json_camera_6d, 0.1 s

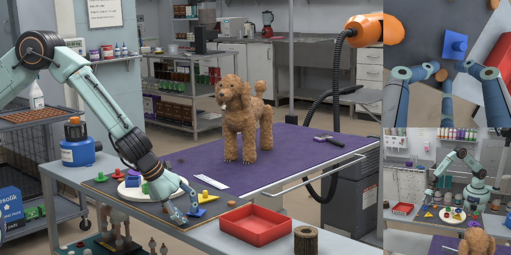R -18 240 1404, 52 77 36, 68 -12 -72, 28, tips 0 -22 146, 19 11 147, -19 11 147. Base. Camera 597, -5 -97 -24
{"arm": {"position": [-0.018, 0.240, 1.404], "rotation": [0.520, -0.622, 0.586, 0.679, -0.115, -0.725], "gripper": 0.028, "thumb": [0.000, -0.022, 0.146], "index": [0.019, 0.011, 0.147], "middle": [-0.019, 0.011, 0.147]}, "base": [0.000, 0.000, 0.000]}

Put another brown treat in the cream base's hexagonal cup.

{"arm": {"position": [-0.018, 0.240, 1.404], "rotation": [0.519, -0.622, 0.586, 0.679, -0.116, -0.725], "gripper": 0.025, "thumb": [0.000, -0.022, 0.146], "index": [0.016, 0.009, 0.145], "middle": [-0.016, 0.009, 0.145]}, "base": [0.000, 0.000, 0.000]}
